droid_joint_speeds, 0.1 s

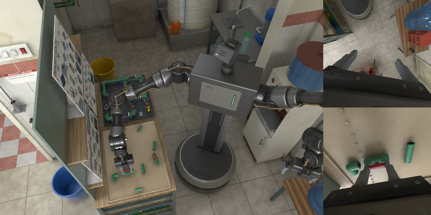R joints 79 50 -104 79 -54 -2 83, 576 -408 49, 17 12 -98, -59 80 0, 43. L joints -20 133 23 115 -68 34 138, 419 446 399, 0 0 -100, 0 100 0, 110. Torso joints 818. Camera 1038 70 1549, -53 -25 -81, -38 92 -3

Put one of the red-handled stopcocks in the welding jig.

[0.35, 0.10, -0.23, 0.27, -0.07, 0.10, 0.11, 0.71, -0.01, -0.02, -0.01, 0.02, 0.01, -0.03, 0.01, 0.00, 0.014]
